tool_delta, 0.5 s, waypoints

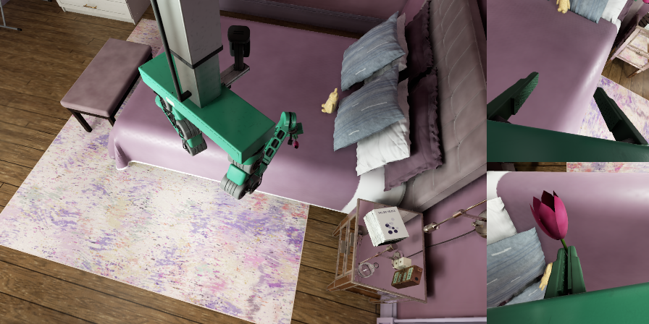R 315 1376 951, 33 92 19, -94 34 -1, 4. L -263 1398 1156, 81 57 10, 9 3 -99, 104. Base. Camera 1648, 0 87 50, 100 0 0

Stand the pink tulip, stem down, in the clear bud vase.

R586329449518528464501 L500500500 B500500500
